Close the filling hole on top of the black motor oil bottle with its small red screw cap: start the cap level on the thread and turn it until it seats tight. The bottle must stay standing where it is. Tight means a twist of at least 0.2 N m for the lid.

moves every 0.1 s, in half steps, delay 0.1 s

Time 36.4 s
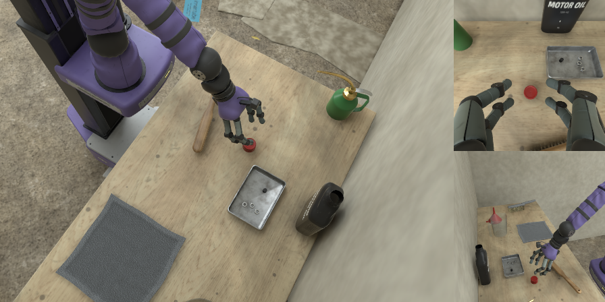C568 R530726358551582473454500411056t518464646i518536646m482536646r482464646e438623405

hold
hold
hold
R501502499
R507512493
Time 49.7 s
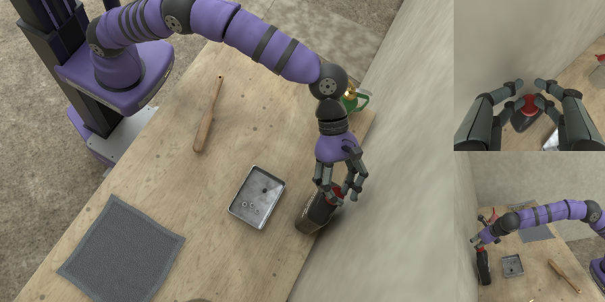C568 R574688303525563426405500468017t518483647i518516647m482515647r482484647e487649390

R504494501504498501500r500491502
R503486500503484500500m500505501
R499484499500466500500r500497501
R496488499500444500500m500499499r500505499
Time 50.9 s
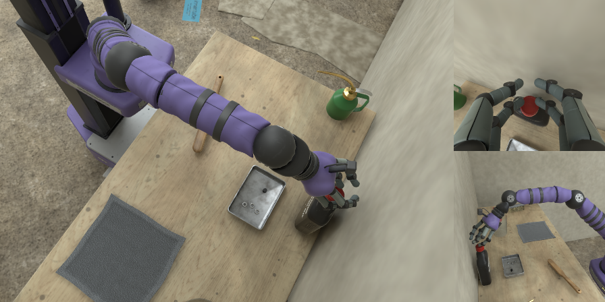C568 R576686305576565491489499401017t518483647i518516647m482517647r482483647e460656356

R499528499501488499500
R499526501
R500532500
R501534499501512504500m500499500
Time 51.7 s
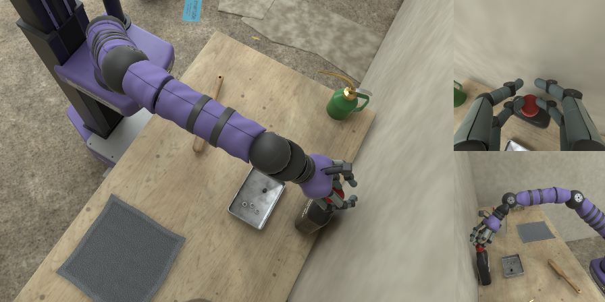C568 R576688305576563486483498401017t518483647i518516647m482519647r482484646e458654358

R500536500504562504500m500496500r500499502
R500536500504564504500
R500536500506564503500m500495500e570490582
R500536500506564503500r500498502e573508571
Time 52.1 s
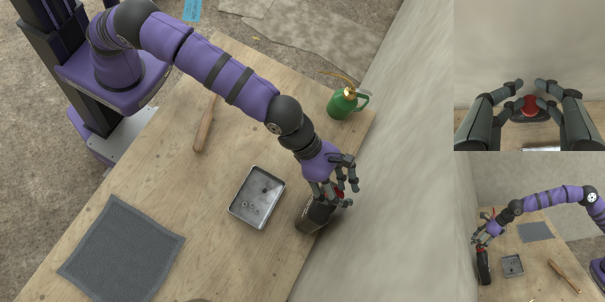C568 R576688304563563454442499419017t518483647i518516647m482519647r482484646e467642377

R501536499506564503500e579522560
R503534500503560503500m500495499e578536544
R504534501503554503500e573546529
R504534501503538503500
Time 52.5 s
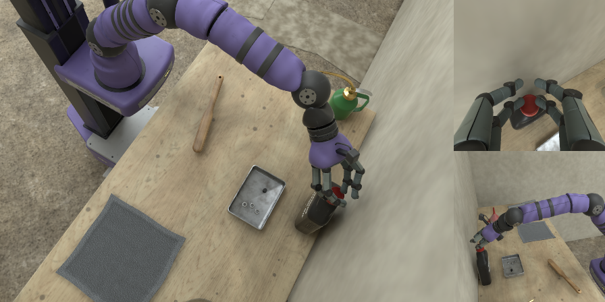C568 R575688303537563432412500452017t518483647i518516647m482517647r482483647e482645390

R504534501503518503500r500499501
Rm500495499
hold
R504532501m500495499
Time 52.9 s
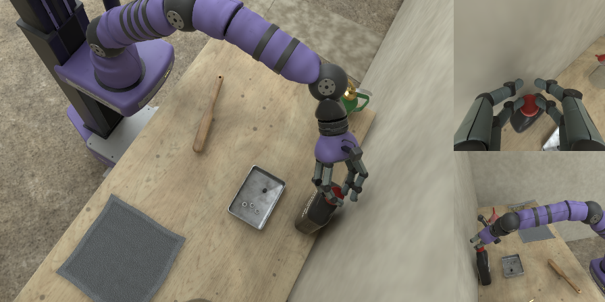C568 R574688303525563426405500467017t518483647i518516647m482517647r482483647e488650392

R504518501
R504498501
R501488501503488503500
R500482500500470500500m500501500
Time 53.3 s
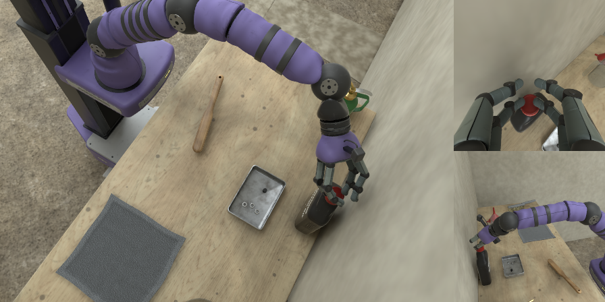C568 R575688303525564428406499466017t518483647i518516647m482513646r482483647e488650392

R494486497501450499500m500503501r500500499
R499496499503432500500m500504501
R499498499501424499500
R499498501501422499500
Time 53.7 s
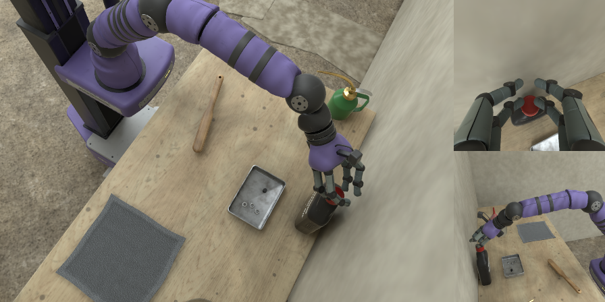C568 R575686304552565445428499431017t518483647i518516647m482516647r482483647e476643386

R500498500500420500500e429534388
R500496497500420497500
R497496494503426497500
R497502497501440499500
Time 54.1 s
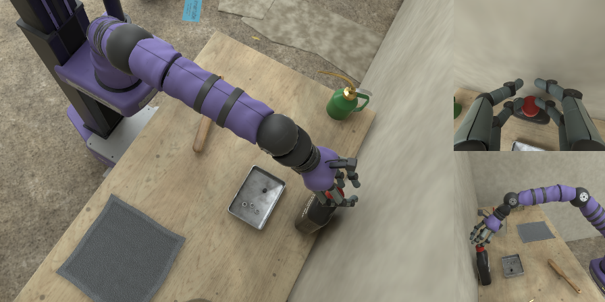C568 R576686305574565483478499402017t518483647i518516647m482517647r482483647e461649364

R499514499501460499500
R499526499501480499500
R500530500
R499528501
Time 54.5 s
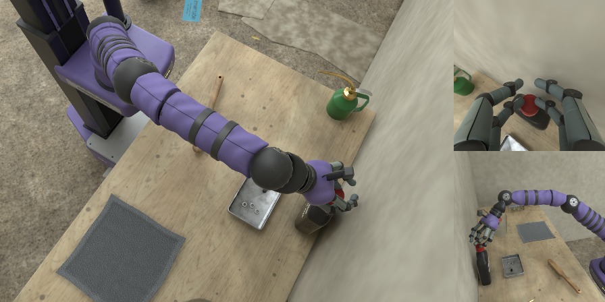C568 R576688305577564502504500400017t518483647i518516647m482517647r482483646e463661353

R500532500500506503500
R501532499501522504500
R501534499503540506500m500499500
R501534499504554504500
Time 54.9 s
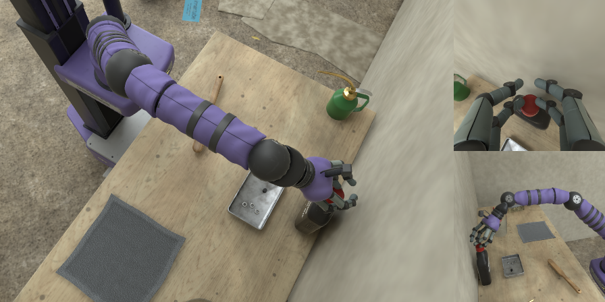C568 R576688305577563493492499400017t518483647i518516647m482518646r482484646e460658355

R501534499504560504500r500499502
R500536500504562504500m500498501
R500536500503562503500
R499536499504562504500m500497501r500498502
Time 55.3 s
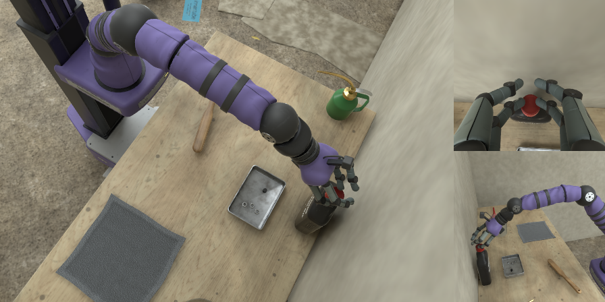C568 R576688304567563461450499413017t518483647i518516647m482518646r482484646e464644372

R500536497506564503500e573504577
R501536499504564504500r500498502
R501534499503562503500m500497500
R503534500503558503500
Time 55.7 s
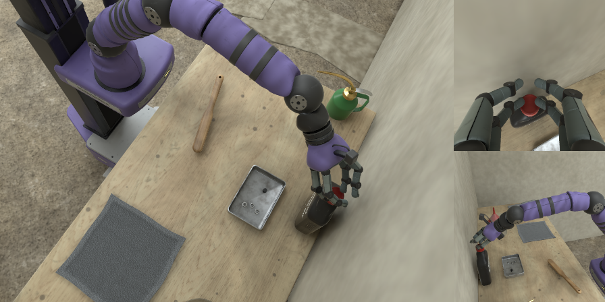C568 R575688303543563436417500444017t518483647i518516647m482517647r482483647e478643389

R503534500503546503500
R503534500503526503500
Rr500498501
hold
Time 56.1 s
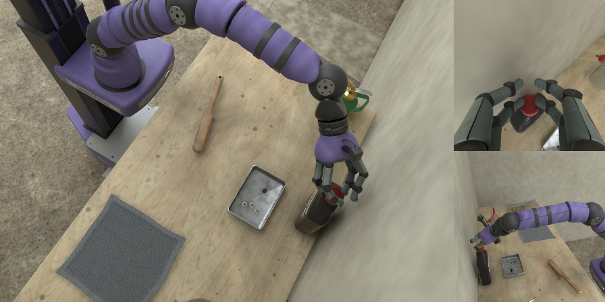C568 R574688303526563426406500467017t518483647i518516647m482517647r482483647e489650394

hold
R503512500
R503492500504498501500
R503484500503484500500
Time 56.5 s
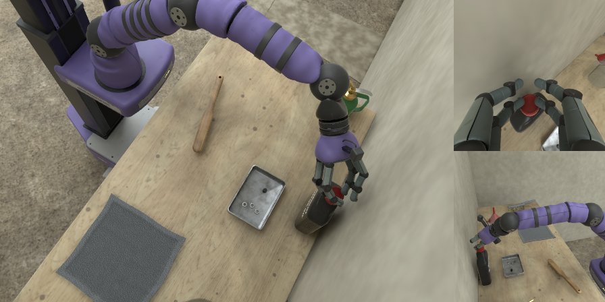C568 R575688303525564427406499467017t518483647i518516647m482516647r482484647e489650394

R497482500500466500500m500500499
R496490499500444500500m500501500r500501499
R499498499501428499500m500502500
R497498497501424499500
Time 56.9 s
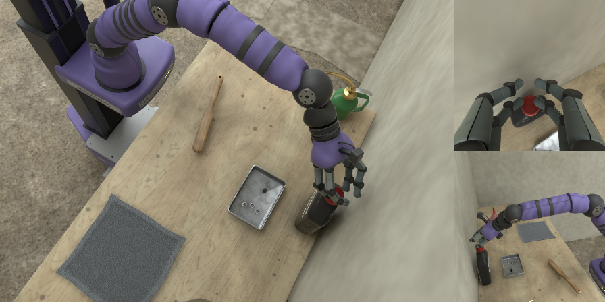C568 R575686304546565440421499439017t518483647i518516647m482515646r482482647e480644390

R499498499500424500500
R500498500500422500500
R500496497501420499500e455564384
R499498496503428497500
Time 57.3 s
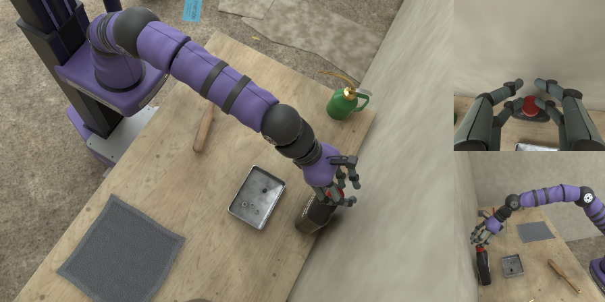C568 R576686305571565475468498405017t518483647i518516647m482517647r482483647e464645371

R497504494503444497500
R497518500501464499500
R497538500
R499542499
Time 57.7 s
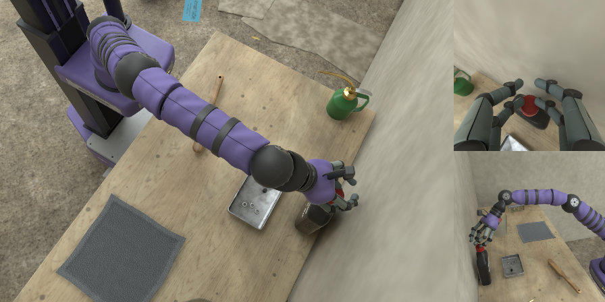C568 R576688305576564502503500400017t518483647i518516647m482517646r482483646e464660355

R499548499
R501554496501508504500
R501554496503524506500
R501554496504542507500r500499502
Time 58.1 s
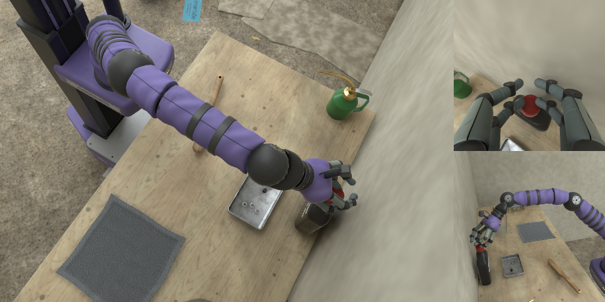C568 R576689305579562497498498400017t518483647i518516647m482518646r482484645e461658355

R500556497504554507500
R500556497504560507500r500499503
R500556497506562509500m500498502
R500558497507564507500r500498503
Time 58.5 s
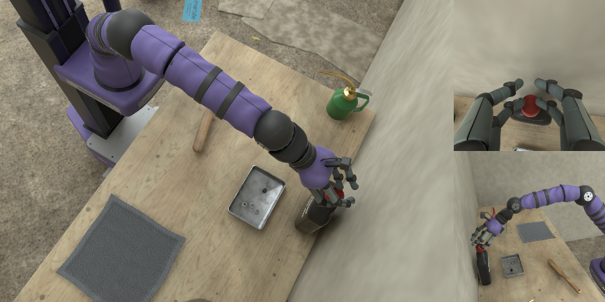C568 R576689305571562467459499409017t518483647i518516647m482518646r482484645e462645369

R499558496506564506500m500497501r500497503
R500558497507564504500m500497501e583514578
R500558497508564506500r500497503
R500556497508562506500r500496503
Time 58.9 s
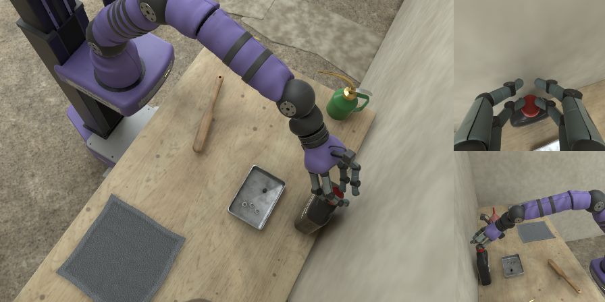C568 R575688304550561439423500436017t518483647i518516647m482516646r482485646e476642389

R503556497507558504500
R503556497504546504500
Rm500502502r500496503
Rm500503502
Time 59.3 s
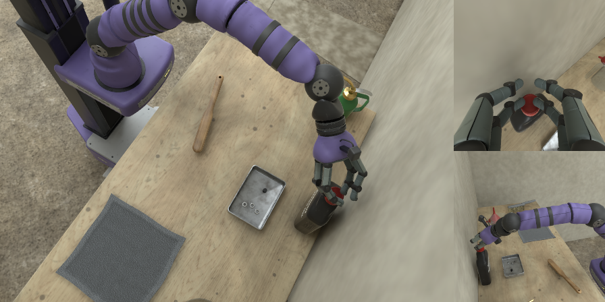C568 R575689303527561426406501466017t518483647i518516647m482514646r482485646e490649398

Rm500503502
Rm500505502r500495503
R503540497
R503514497m500506502
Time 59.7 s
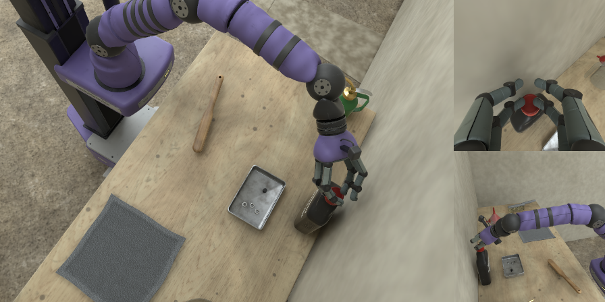C568 R574689303527562426406501466017t518483647i518516647m482514646r482484646e491650398

R501488499r500494503
R500466497m500506501r500493502
R499458499m500502500r500497500
R499478499m500499499r500502498
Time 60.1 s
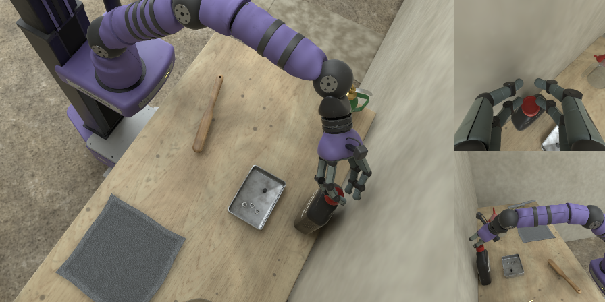C568 R575684303525564427405499467017t518483647i518516647m482519648r482479649e491651396

Rm500498499r500504498
Rm500498499
hold
R494488506t500495500i500506500m500504500r500496500
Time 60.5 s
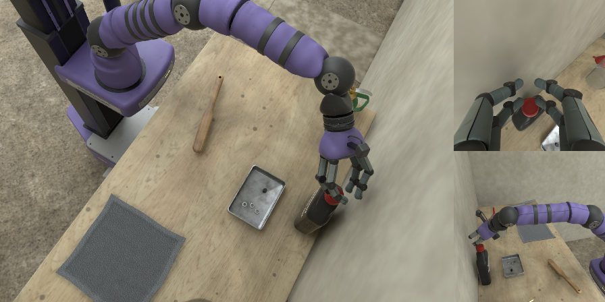C568 R575683303524564427405499468017t518483647i518516647m482518647r482482647e491651396

R487468513t500489500i500511500m500510500r500490500
R474450520t500484500i500516500m500515500r500484500
R463444528t500482500i500518500m500518500r500482500
R457444534t500482500i500519500m500519500r500481500
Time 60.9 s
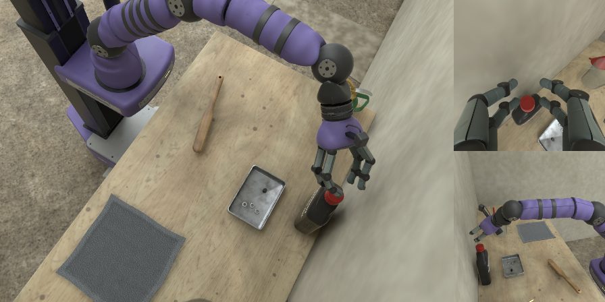C568 R571675306525564427405499468041t518471647i518528647m482528647r482472647e488648398

R453446538t500482500i500520500m500520500r500481500
R455456534t500482500i500520500m500520500r500480500
R463470528t500482499i500520499m500520499r500480499
R477484517t500482499i500519499m500519499r500481499
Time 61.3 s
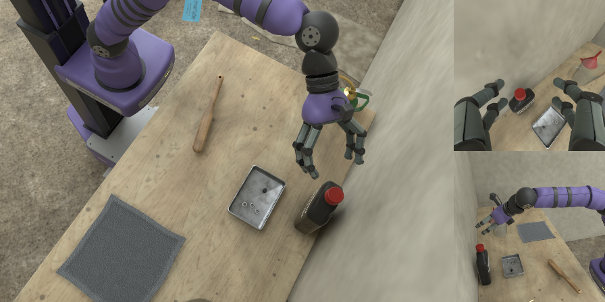C568 R561664314525564427405500467086t518448647i518551647m482551647r482449648e478638405

Rt500482499i500519499m500519499r500481499
R499498501t500487501i500515500m500515500r500485500
Rt500493501r500491500
Rt500497500m500503500
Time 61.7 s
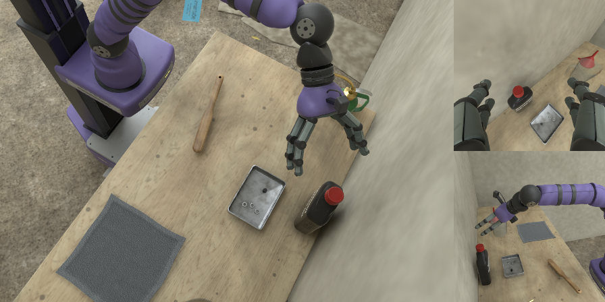C568 R559663316525564427405499468126t518428647i518573646m482573646r482427647e475636407

hold
hold
hold
hold
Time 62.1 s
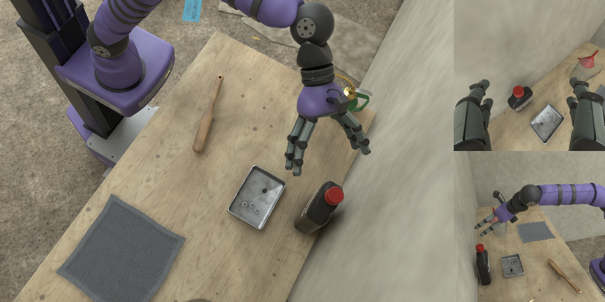C568 R559662316525564427405499468126t518426646i518575646m482574647r482426647e475636407

hold
hold
hold
hold
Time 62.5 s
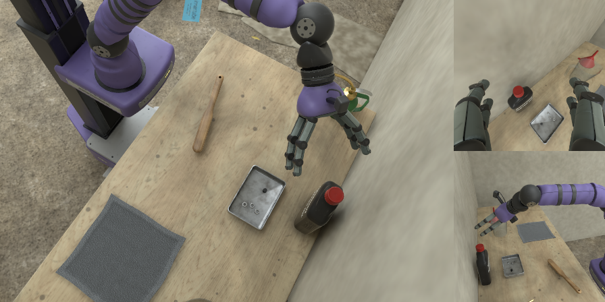C568 R559662316525564427405499468126t518426646i518574646m482574646r482426647e475636407

hold
hold
hold
hold
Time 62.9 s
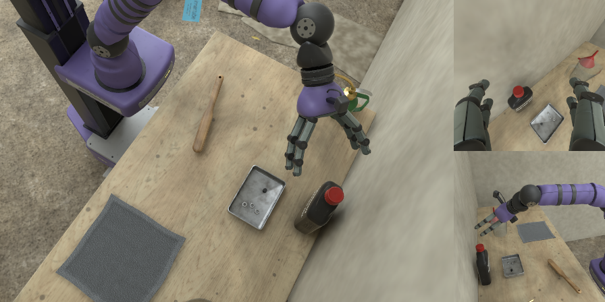C568 R559662316525564427405499468126t518426646i518574646m482574646r482426647e475636407

done
